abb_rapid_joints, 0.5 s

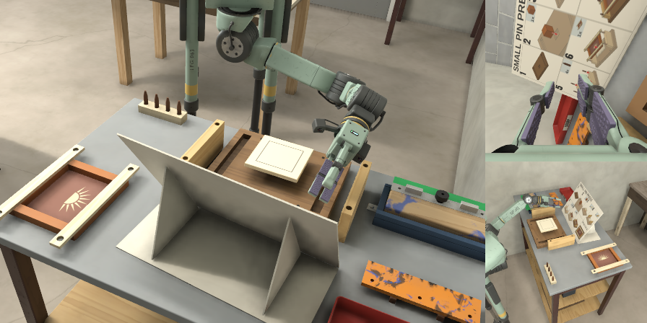R joints -68 75 63 93 84 46 93, 905 123 145, 81 -52 -28, -39 -10 -92, 39. Torso joints 574. Base. Camera 1633 -150 792, -78 11 -62, 9 99 6
MoveAbsJ [-68.1,74.6,63.1,92.7,84.4,45.8,92.8], vmax, fine, tool0;
g_MoveTo 39.5;
Set_torso [573.9];
Set_base [0.0,0.0,0.0];

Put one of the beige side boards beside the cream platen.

MoveAbsJ [-69.4,92.1,69.8,93.0,92.4,59.7,50.8], vmax, fine, tool0;
Set_base [-0.2,0.0,0.0];
